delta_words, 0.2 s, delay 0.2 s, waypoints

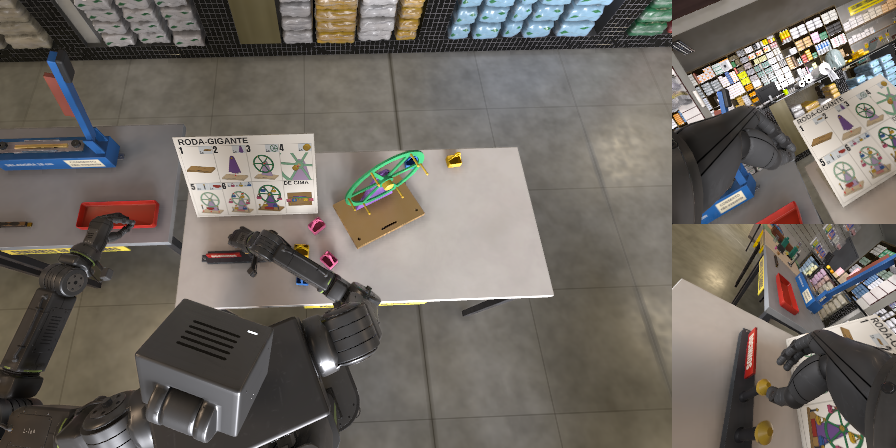R -284 1108 345, -8 99 9, -89 -11 44, 31, tips 13 17 104, 19 61 105, 5 61 105, -8 34 56, -17 33 50. L -539 913 348, 34 79 51, -1 54 -84, 0, tips 12 -35 104, 18 -42 105, 3 -41 105, -10 -42 102, -23 -44 92. Base. Camera 1228, 1 93 36, 100 -1 0

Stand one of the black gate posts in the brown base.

R down 3 away 4 tipnear 5 cw 1 tipright 4 open 1t500499500m500501500r500500500l500500499 L right 0 cw 1t501497499i499503499m500501499r500500500l500499500
